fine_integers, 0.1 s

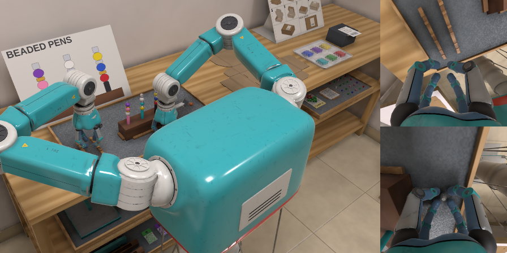R 374 -62 33, 0 0 -100, -71 71 0, 24, tips 0 -18 123, 20 0 123, 0 19 124, -19 0 123. L 406 212 129, -1 -1 -100, 28 -96 1, 24, tips 0 19 123, 19 0 123, 0 -19 123, -19 0 123. Base. Camera -418 564 930, 56 -52 -65, -65 -76 6
37357,-6248,3308,11994,-29006,45,2442,0,-1844,12319,1971,0,12309,0,1938,12354,-1874,0,12290,40633,21225,12882,30975,4472,-111,2378,0,1852,12293,1852,0,12282,0,-1867,12331,-1890,0,12306,0,0,0

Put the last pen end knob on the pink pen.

37352,-6259,3295,11989,-29004,44,2289,0,-1598,12318,1667,0,12305,0,1632,12356,-1667,0,12292,40714,21009,12910,30818,4655,-158,2498,0,2057,12293,2058,0,12280,0,-2068,12329,-2046,0,12305,-21,2,-3
